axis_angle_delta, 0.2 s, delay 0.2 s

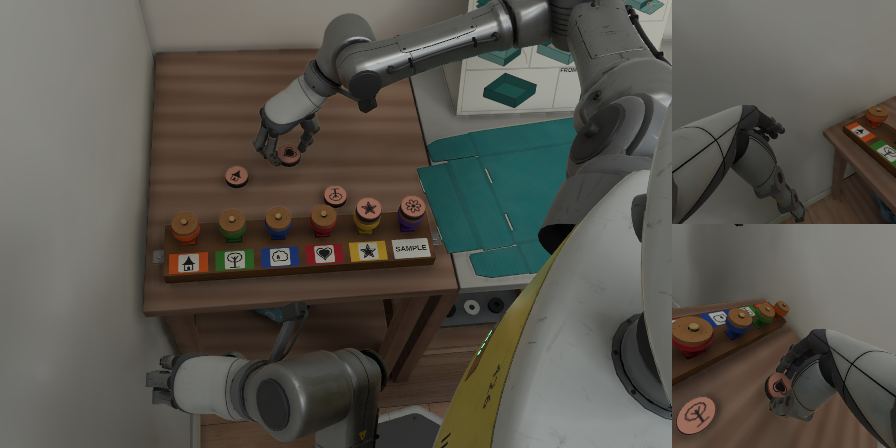R 536 -362 854, 2 -1 -100, 60 80 1, 36, tips 14 22 134, 25 74 136, 7 74 135, -11 45 62. L 410 46 926, 19 -29 -94, -86 -51 -2, 104, tips 9 10 133, 25 -112 135, 6 -113 135, -11 -113 131. Base. Camera 202 209 1718, 19 -48 -86, -88 -47 7

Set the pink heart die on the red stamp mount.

right position: -7.6 5.2 3.2; rotation: 0.01 0.05 1.00 18.0; gripper: 2.1; thumb: 0.0 1.1 -0.2; index: 0.0 -0.5 -0.1; middle: -0.1 -0.5 -0.2; ring: -0.1 0.2 -0.1
left position: 0.0 0.0 0.0
base: 0.0 0.0 0.0
